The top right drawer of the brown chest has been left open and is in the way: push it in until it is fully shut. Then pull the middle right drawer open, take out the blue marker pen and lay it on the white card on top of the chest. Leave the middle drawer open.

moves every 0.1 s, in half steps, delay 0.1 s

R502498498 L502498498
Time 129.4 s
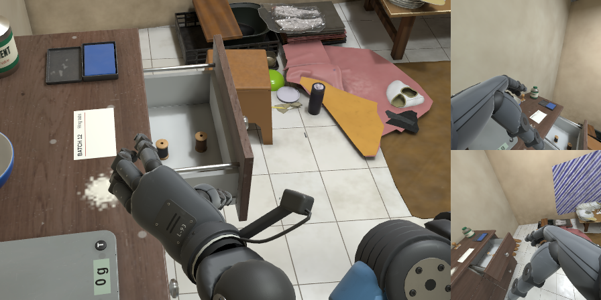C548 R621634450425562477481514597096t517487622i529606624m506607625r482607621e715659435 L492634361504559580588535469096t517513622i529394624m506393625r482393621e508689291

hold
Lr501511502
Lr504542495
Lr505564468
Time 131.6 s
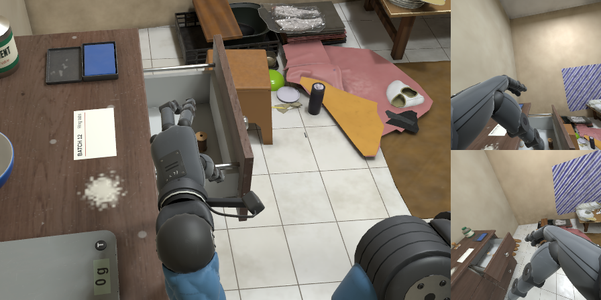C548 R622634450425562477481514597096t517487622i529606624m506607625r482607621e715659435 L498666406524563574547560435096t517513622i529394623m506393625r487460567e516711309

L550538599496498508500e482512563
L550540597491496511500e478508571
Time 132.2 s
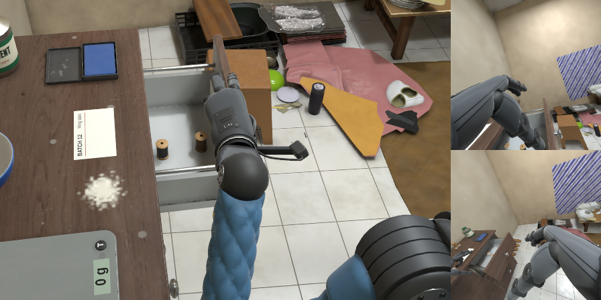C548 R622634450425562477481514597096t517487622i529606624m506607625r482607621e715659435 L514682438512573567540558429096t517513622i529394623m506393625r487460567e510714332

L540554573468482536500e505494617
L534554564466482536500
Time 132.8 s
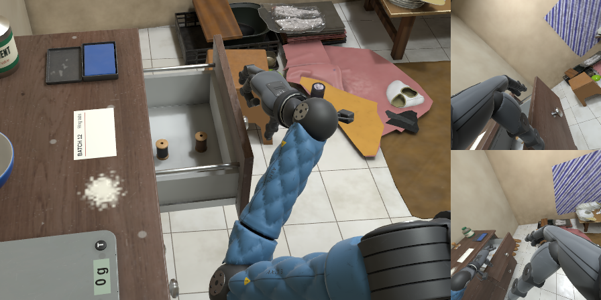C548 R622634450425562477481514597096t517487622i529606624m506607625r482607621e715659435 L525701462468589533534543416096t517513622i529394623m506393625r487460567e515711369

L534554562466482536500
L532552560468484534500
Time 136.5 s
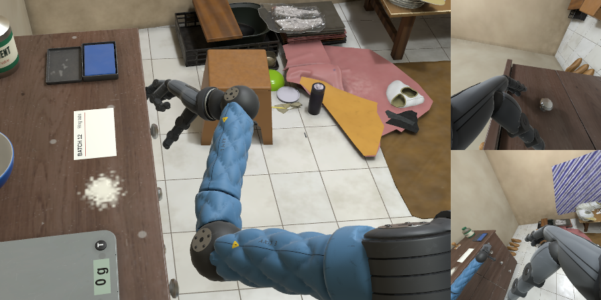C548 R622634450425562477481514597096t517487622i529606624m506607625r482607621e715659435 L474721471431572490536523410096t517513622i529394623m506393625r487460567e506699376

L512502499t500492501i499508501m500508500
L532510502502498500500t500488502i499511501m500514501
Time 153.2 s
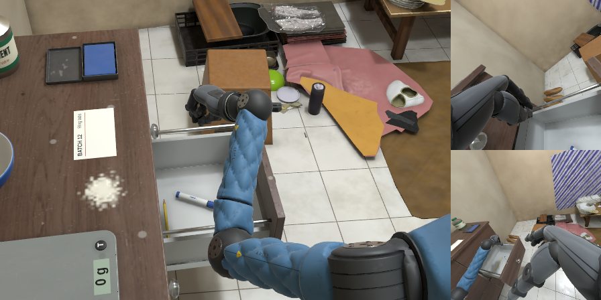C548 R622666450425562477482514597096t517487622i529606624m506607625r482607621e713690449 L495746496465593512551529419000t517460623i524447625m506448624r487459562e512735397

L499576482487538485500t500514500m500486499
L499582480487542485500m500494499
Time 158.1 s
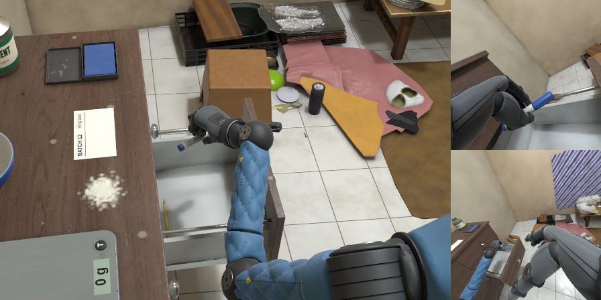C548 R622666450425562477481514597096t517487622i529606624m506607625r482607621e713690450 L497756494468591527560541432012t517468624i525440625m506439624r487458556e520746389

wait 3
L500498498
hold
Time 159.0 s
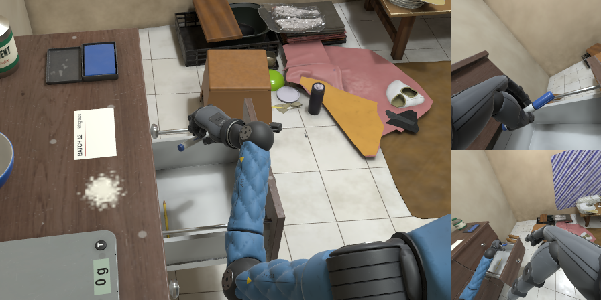C548 R622666450425562477482514597096t517487622i529606624m506607625r482607621e713690450 L497756494468591527560541432012t517468624i525440625m506439624r487458556e520747389

R502468494502500500500e509476485 L500466498502500500500e530478504
R502456492e507466478 L500452498e534464504
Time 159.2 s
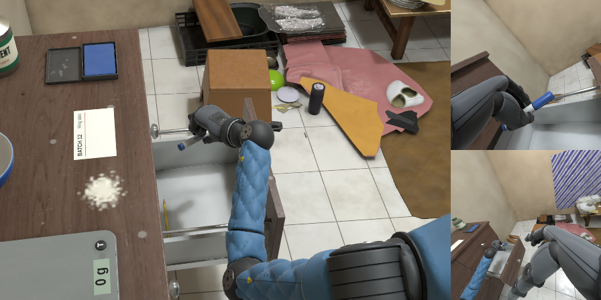C548 R622664450425562477481514597096t517487622i529606623m506607625r482607621e713689449 L497755494468591526560541432012t517468624i525440625m506439624r487458556e521746389

R500450494e503460480 L502446498e532456506
R500444496e501456480 L502442498e528452508
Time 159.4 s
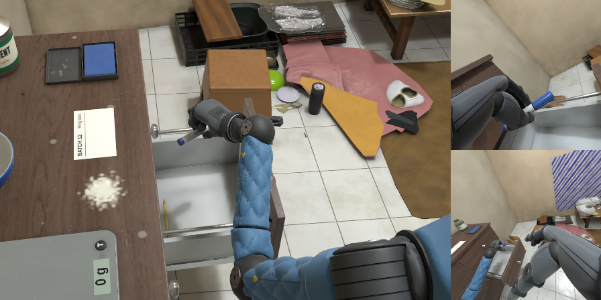C548 R622659449425562477481513597096t517487622i529606624m506607625r482607621e714684447 L497749494468591527560542432012t517468624i525440625m506439624r487458556e524742389

R500450498e503460480 L500450498e524452503
R500454498e503464480 L500452498502500500500e520452503
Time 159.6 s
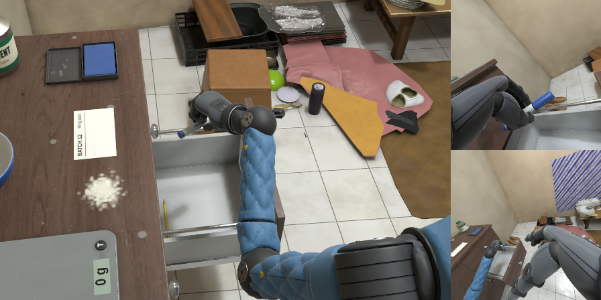C548 R622653448425562477481513597096t517487622i529606624m506607625r482607621e714679445 L497743494468591527560542432012t517468624i525440625m506439624r487458556e527737390

R500454498502500500500e501466482 L500454498e518452501
R500456498e501466482 L500456498e518450503
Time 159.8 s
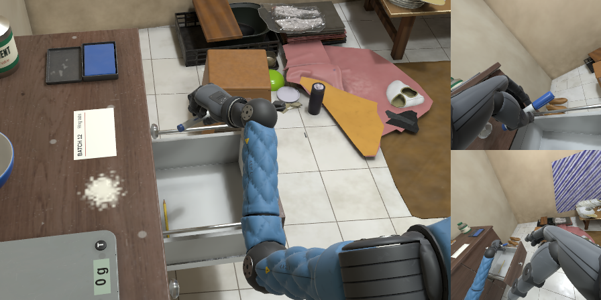C548 R622648449425562477481513597096t517487622i529606623m506607625r482607621e714674443 L497738494468591528560542432012t517468624i525440625m506439624r487458556e529732390

R500458498e503466480 L502458498e518448503
R502458498e503466480 L500458498e516446503
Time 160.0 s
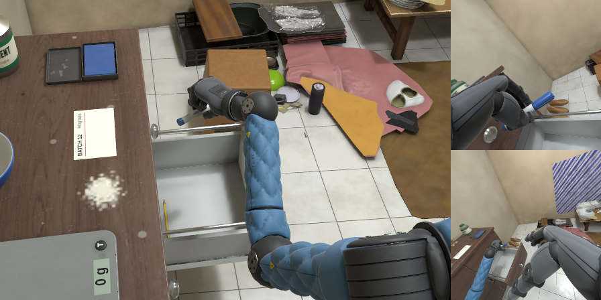C548 R622644448425562477481513597096t517487622i529606624m506607625r482607621e714670441 L497734494468591528560542432012t517468624i525440625m506439624r487458556e531727389

R502458500e501466482 L500458498e516446503
R500458500e499466482 L500458498e516446503
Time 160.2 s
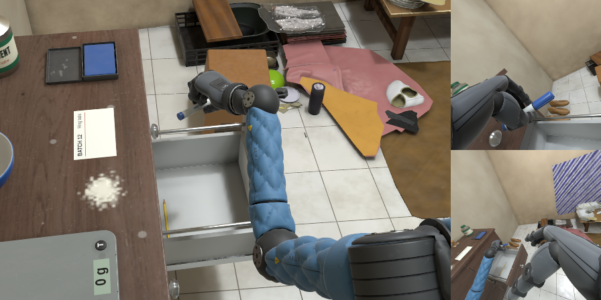C548 R622639448425562477481513597096t517487622i529606623m506607625r482607621e714665439 L497729494468591528560542432012t517468624i525440625m506439624r487458556e533721389

R498456500498500500500e497464484 L500456498e518444505
R500456500e497464484 L502458498498500500500e518444505
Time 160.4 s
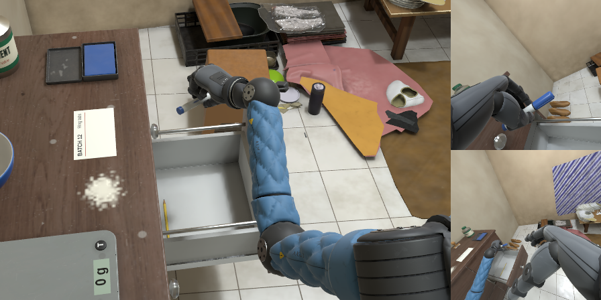C548 R622635449425562477481513597096t517487622i529606623m506607625r482607621e714661437 L497725494468591528560542432012t517468624i525440625m506439624r487458556e535715389

R500466500e499470484 L502466498e518446505
R500478502e501480482 L500478500e518452501
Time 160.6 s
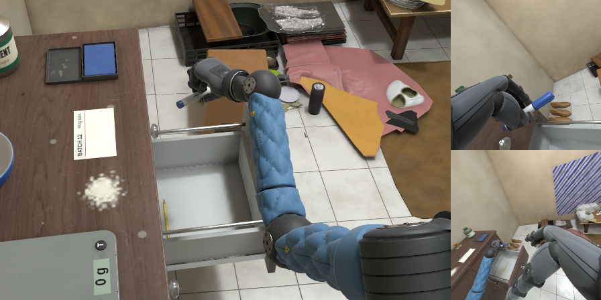C548 R622630449425562477481514597096t517487622i529606623m506607625r482607621e714656435 L497720494468591527560541432012t517468624i525440625m506439624r487458556e537709389

R500490502 Le516472503
L500498498
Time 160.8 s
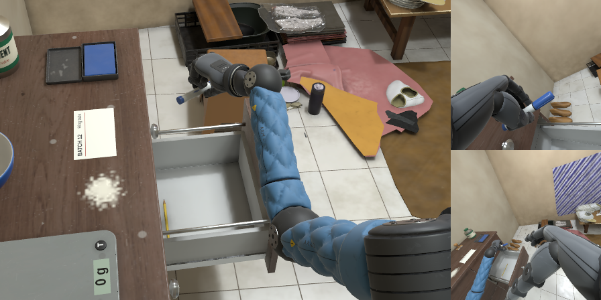C548 R622628449425562477481514597096t517487622i529606623m506607625r482607621e714654433 L497718494468591527560541432012t517468624i525440625m506439624r487458556e539704389

hold
R500494498
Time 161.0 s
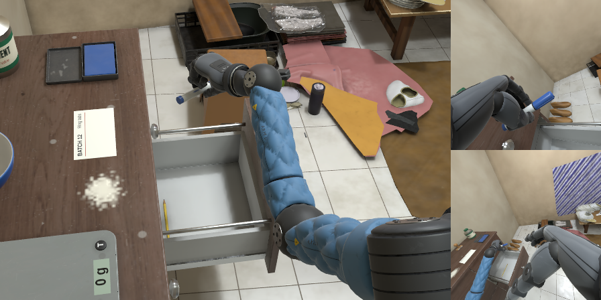C548 R622628450425562477481514597096t517487622i529606623m506607625r482607621e715654432 L497719494468591527560541432012t517468624i525440625m506439624r487458556e540704389

R500494494500500500500
R500494496
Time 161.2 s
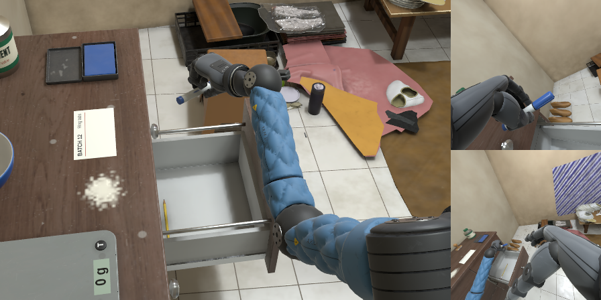C548 R622628450425562477481514597096t517487622i529606623m506607625r482607621e714654433 L497719494468591527560541432012t517468624i525440625m506439624r487458556e540704389

L495484488500492496500e492494504
L487468477502484492500e482492503
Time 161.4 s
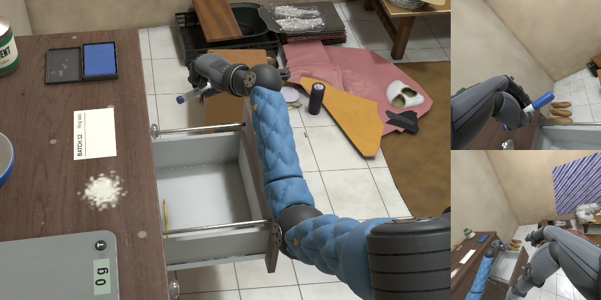C548 R622628450425562477481514597096t517487622i529606623m506607625r482607621e714654433 L497718494468591527560541432012t517468624i525440625m506439624r487458556e540704389

L480446465505474486500e470484504
L473430452505466482500e473480510
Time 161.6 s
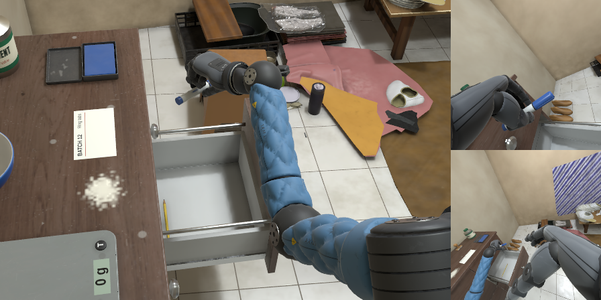C548 R622628450425562477481514597096t517487622i529606623m506607625r482607621e714654433 L495716492469592526566540436012t517468624i525440625m506439624r487458556e538703389

L467418444505460478500e489476521
L460416439503456476500e496470530
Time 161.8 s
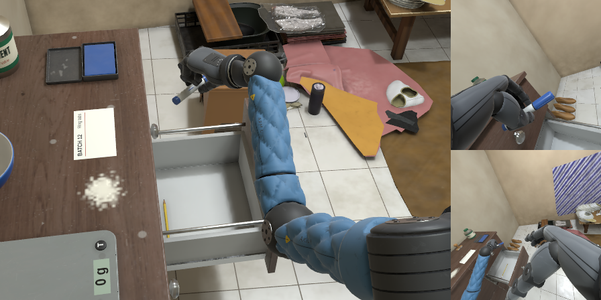C548 R622628450425562477481514597096t517487622i529606623m506607625r482607621e714654433 L493709487472593524576537446012t517468624i525440625m506439624r487458556e534702389

L446426433501454476500e488464531
L430438426497454478500e484460529
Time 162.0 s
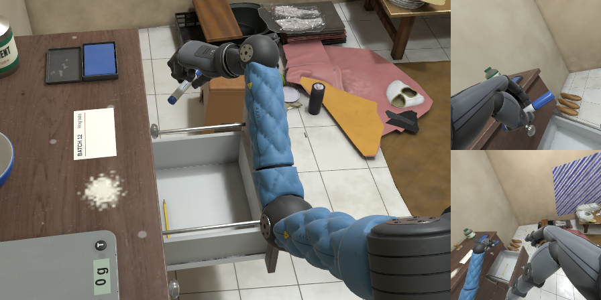C548 R622628450425562477481514597096t517487622i529606623m506607625r482607621e714654433 L488700480477595522586530460012t517468624i525440625m506439624r487458556e534699391

L419456423495456480500e479460523
L412474425491460479500
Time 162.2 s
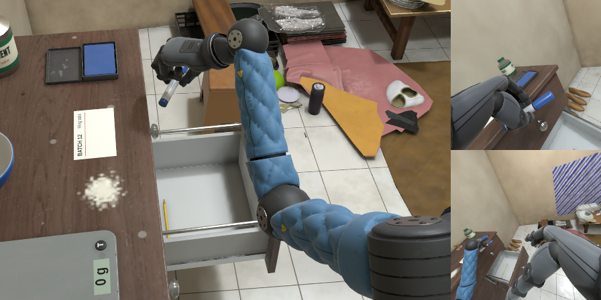C548 R622628450425562477481514597096t517487622i529606624m506607625r482607621e714654433 L481694472482597518594522475012t517468624i525440625m506439624r487458556e532695394

L406484424489464481500
L406484426489466483500
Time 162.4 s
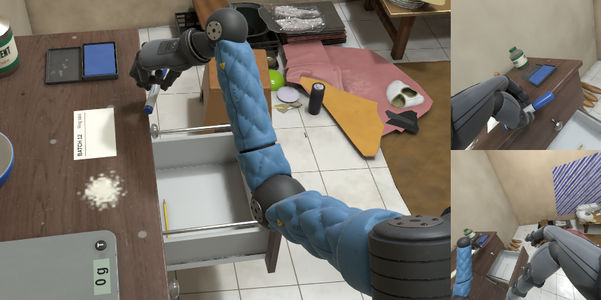C548 R622628450425562477481514597096t517487622i529606623m506607625r482607621e714654433 L472691464487598513598514490012t517468624i525440625m506439624r487458556e528691395

L410486428491466483500
L416486433491468485500
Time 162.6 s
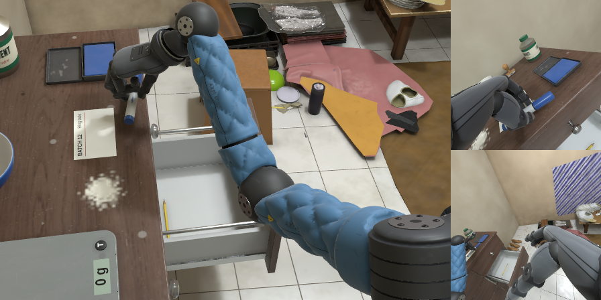C548 R622628450425562477481514597096t517487622i529606623m506607625r482607621e714654433 L461690456493599508600507502012t517468624i525440625m506439624r487458556e523687396

L433488446493476488500
L452490459496482492500
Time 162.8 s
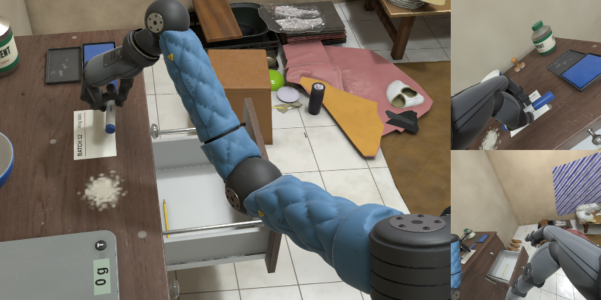C548 R622628450425562477481514597096t517487622i529606623m506607625r482607621e714654433 L452689449498600504599501514012t517468624i525440625m506439624r487458556e518681395

L475494478498490496500
hold
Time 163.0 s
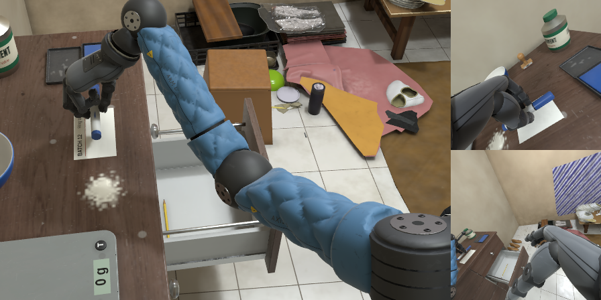C548 R621628450425562477481514597096t517487622i529606623m506607625r482607621e714654433 L447688444502600502598498521012t517468624i525440625m506439624r487458556e514678395

L502496498
hold
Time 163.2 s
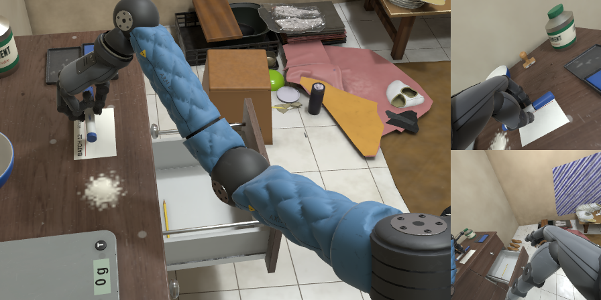C548 R621628450425562477481514597096t517487622i529606623m506607625r482607621e714654433 L445688443503600502597497523012t517468624i525440625m506439624r487458556e513677395

hold
hold
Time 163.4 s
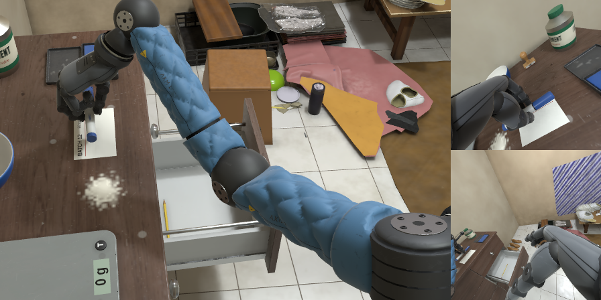C548 R621628450425562477481514597096t517487622i529606623m506607625r482607621e714654433 L445688443503600502597497523012t517468624i525440625m506439624r487458556e513677395

L504494498
hold
hold
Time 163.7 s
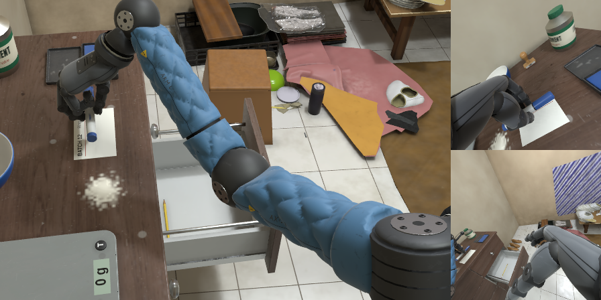C548 R621628450425562477481514597096t517487622i529606623m506607625r482607621e714653433 L446688443502600502597497522012t517468624i525440625m506439624r487458556e514677395

hold
L502510498
L502526498
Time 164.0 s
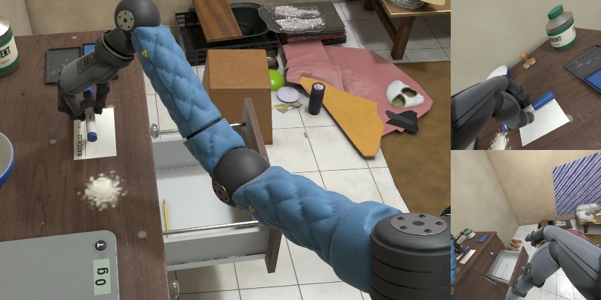C548 R621628450425562477481514597096t517487622i529606623m506607625r482607621e714653433 L446688443502600502597497522012t517468624i525440625m506439624r487458556e514677395

L502532498
L502532498
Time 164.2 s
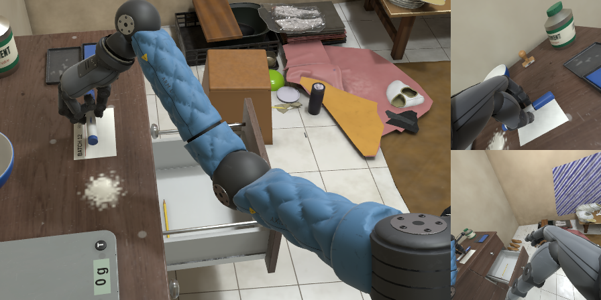C548 R622628450425562477481514597096t517487622i529606623m506607625r482607621e714653433 L446691443503600502597497522012t517468624i525440625m506439624r487458556e514679394

L502530498
L502526498
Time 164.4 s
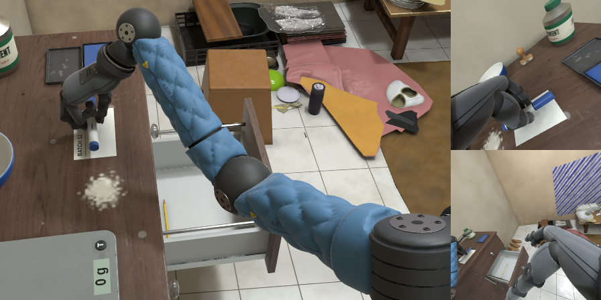C548 R621628450425562477481514597096t517487622i529606623m506607625r482607621e714653433 L446695443503600502597497522012t517468624i525440625m506439624r487458556e515681394

L502512498
hold
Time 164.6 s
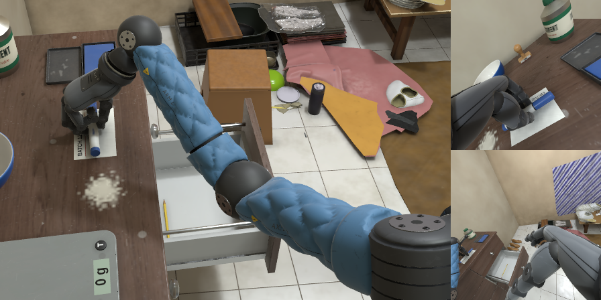C548 R621628450425562477481514597096t517487622i529606623m506607625r482607621e714653433 L446698443503600502597497522012t517468624i525440625m506439624r487458556e515682393

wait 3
L500498498t500493498i500504499m500504499
Lt499500500i500501500m500501500
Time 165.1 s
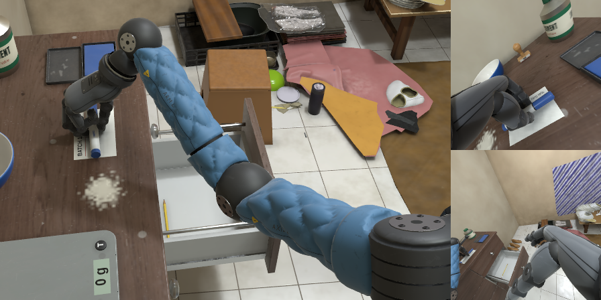C548 R621628450425562477481514597096t517487622i529606623m506607625r482607621e714653433 L446699443503600502597497522012t517468624i525440625m506439624r487458556e515683393

Lt500501500i500499500m500499500
Lt500501500i500498500m500498500
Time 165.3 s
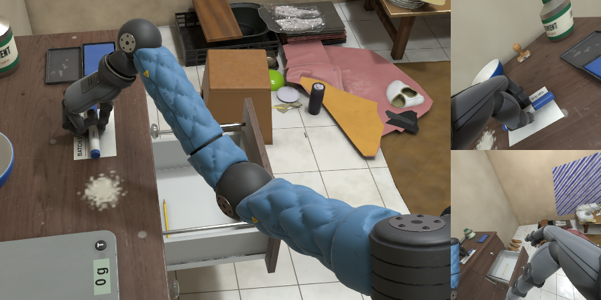C548 R622628450425562477481514597096t517487622i529606623m506607625r482607621e714653433 L446699443503600502597497522013t517469624i525440625m506439625r487458556e515683393

Lt500501500i500497500m500497500
Lt500502500i500497500m500497500
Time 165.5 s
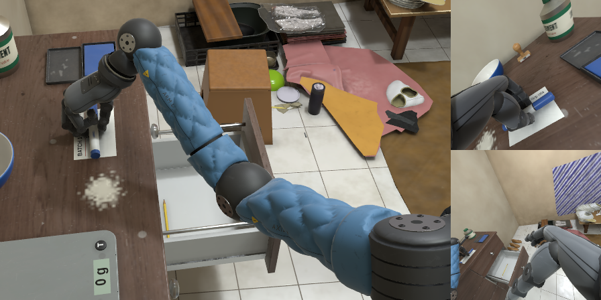C548 R622628450425562477481514597096t517487622i529606623m506607625r482607621e714653433 L446699443503600502597497522015t517470624i525439625m506438625r487458556e515683393

Lt500506500i501493500m500494500r500501504
Lr500501505
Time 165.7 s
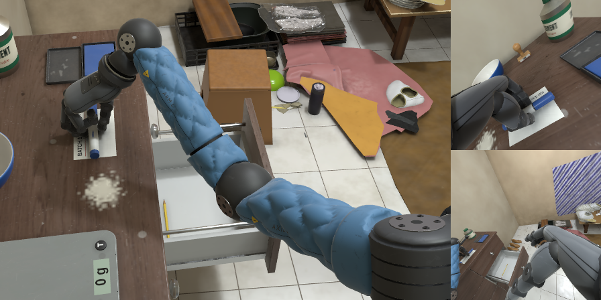C548 R622628450425562477481514597096t517487622i529606623m506607625r482607621e714653433 L446699443503600502597497522018t516471624i525437625m506436625r487458556e515683393

Lr500500506
Lt500501500r500501506
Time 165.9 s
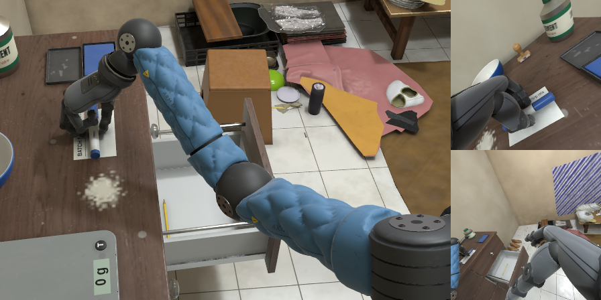C548 R621628450425562477481514597096t517487622i529606623m506607625r482607621e714653433 L446699443503600502597497522025t516475624i525433625m506433625r487459559e515683393

Lr500501505
hold
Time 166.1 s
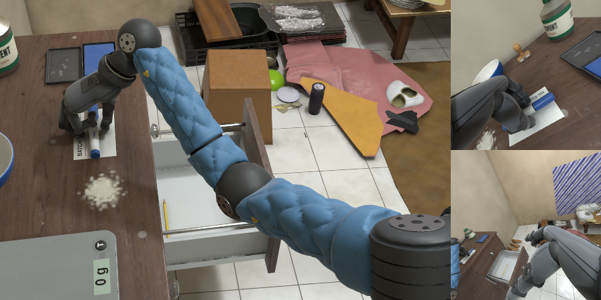C548 R622628450425562477481514597096t517487622i529606623m506607625r482607621e714653433 L446699443502600502597497522028t516476624i526431625m506431625r487459563e515683393

L502486496t500504500i500496500m500496500r500500502
L502468496t500507500i501493500m500493500
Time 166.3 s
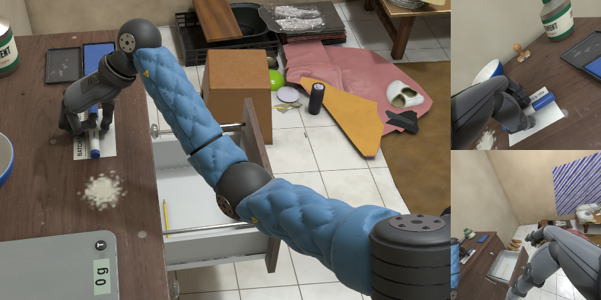C548 R622628450425562477481514597096t517487622i529606623m506607625r482607621e714653433 L446699443502600502597497522028t516476624i526431625m506431625r487460566e515683393

L506450498502500502500t500504500i500496500m500496500
L514440499504500504500t500507500i501493500m500493500
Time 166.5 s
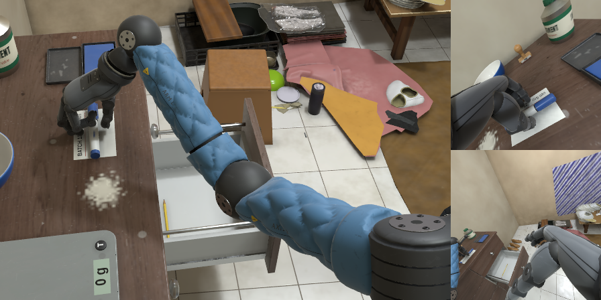C548 R621628450425562477481514597096t517487622i529606623m506607625r482607621e714654433 L446696443502600502597497522034t516478624i526428625m506428625r487460566e515681393

L530440498507500510500t500507500i501493500m500493500
L550450497515500517500
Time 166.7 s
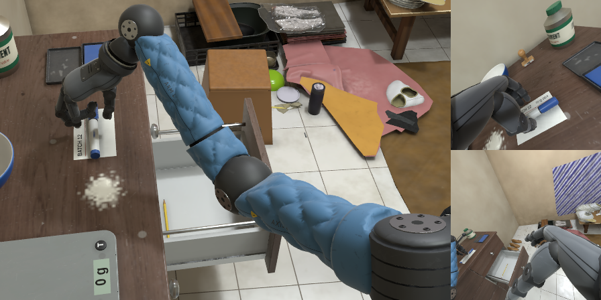C548 R621628450425562477481514597096t517487622i529606623m506607625r482607621e714653433 L447690443501600503597498522039t516481624i526425625m506425625r487460567e515680394

L566460496519500519500i500497500
L572462496523500521500e560550506
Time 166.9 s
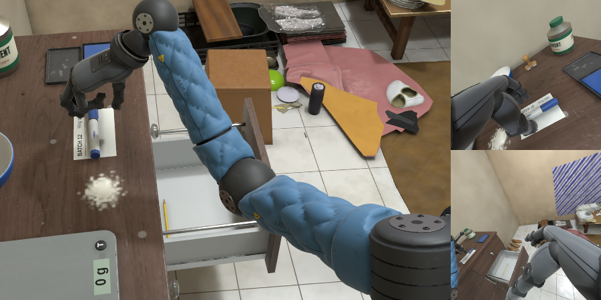C548 R621628450425562477481514597096t517487622i529606623m506607625r482607621e714653433 L452685443494599509597504522050t516486624i527420625m506420625r487460567e518683394

L570464496523500521500e570546508
L566466494521500521500e556540501
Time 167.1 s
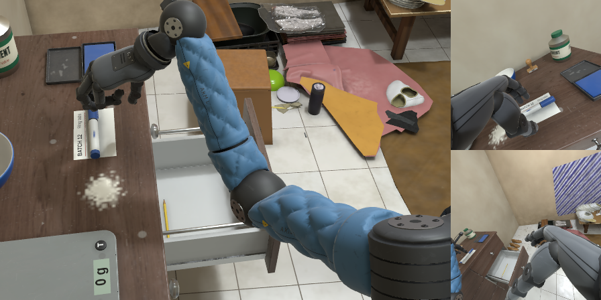C548 R621628450425562477481514597096t517487622i529606623m506607625r482607621e714654433 L459681443486598517597510523052t516487624i527419625m506419625r487460567e523689394

L556470495517500519500
L542480497511500513500
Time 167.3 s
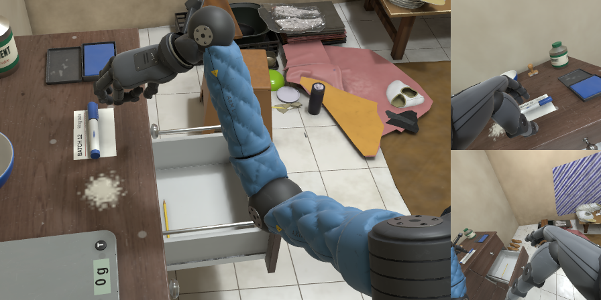C548 R622628450425562477481514597096t517487622i529606623m506607625r482607621e714654433 L466677443478594525596516524052t516487624i527419625m506419625r487460567e530694394

L526486500507500508500
hold
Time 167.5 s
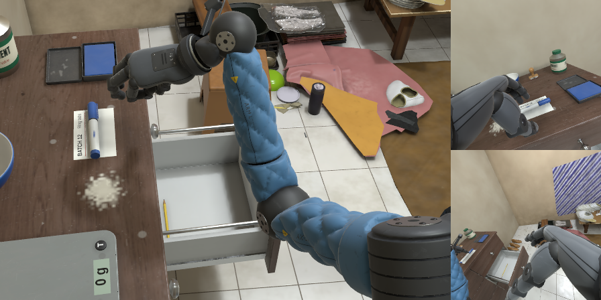C548 R622628450425562477481514597096t517487622i529606623m506607625r482607621e714654433 L471675443473592529595520525052t516487624i527419625m506419625r487460567e533697393

hold
L500498498
